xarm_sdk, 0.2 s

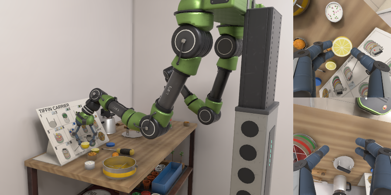R 468 -319 1033, 0 -1 -100, -43 90 0, 56, tips 0 -37 145, 12 36 146, -12 36 147. L 615 273 924, -6 6 -100, 76 65 -1, 36, tips 0 27 145, 12 -28 147, -12 -24 146. Base. Camera -327 1104 1342, 56 -81 -15, -82 -57 2
right.set_servo_cartesian([467.6, -318.9, 1033.2, -179.8, -0.4, -154.8])
right.set_gripper_position(374)
right.move_thumb(0.0, -36.9, 145.3)
right.move_index(11.5, 36.0, 146.4)
right.move_middle(-11.5, 35.5, 146.7)
left.set_servo_cartesian([614.8, 273.4, 923.8, -179.5, -4.9, 130.3])
left.set_gripper_position(241)
left.move_thumb(0.0, 26.9, 144.9)
left.move_index(11.5, -28.1, 146.6)
left.move_middle(-11.5, -23.8, 145.6)
base.move(0.0, 0.0, 0.0)

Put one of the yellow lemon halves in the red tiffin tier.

right.set_servo_cartesian([468.0, -322.3, 1031.7, -180.0, -0.3, -154.8])
right.set_gripper_position(376)
right.move_thumb(0.0, -37.2, 145.3)
right.move_index(11.5, 36.4, 147.1)
right.move_middle(-11.5, 36.4, 146.7)
left.set_servo_cartesian([615.4, 270.4, 924.4, -179.6, -5.1, 130.3])
left.set_gripper_position(142)
left.move_thumb(0.0, 21.0, 144.1)
left.move_index(11.5, -20.7, 145.1)
left.move_middle(-11.5, -22.0, 145.2)
base.move(1.9, -19.3, -4.5)
